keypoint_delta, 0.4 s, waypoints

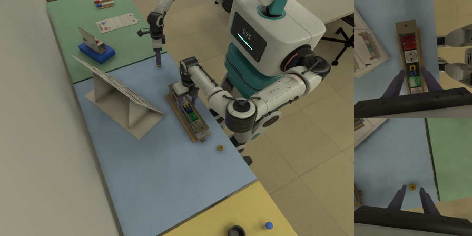R -103 897 964, 0 100 0, -10 0 99, 47. L 55 859 613, 0 100 0, 89 0 46, 58. Base. Camera 947, 1 85 53, 100 -1 0

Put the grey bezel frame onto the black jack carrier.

R501500499500500501500500501 L502502500491500496509500504 B499500500
